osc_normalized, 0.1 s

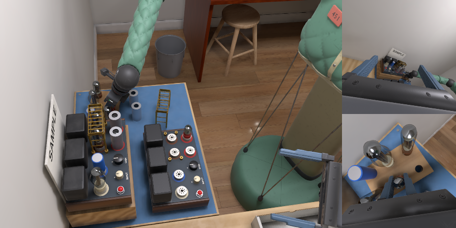R 867 -347 52, 29 -33 -90, -75 -66 0, 26. L 735 369 518, 74 -66 -12, -58 -71 40, 110. Base. Camera 1064 508 1061, -31 -54 -78, -89 45 4

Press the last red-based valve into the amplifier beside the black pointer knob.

[0.000, 0.004, 0.029, 0.000, 0.000, 0.000, 0.73, 0.000, 0.000, 0.000, 0.000, 0.000, 0.000, -1.00, 0.000, 0.000, 0.000]
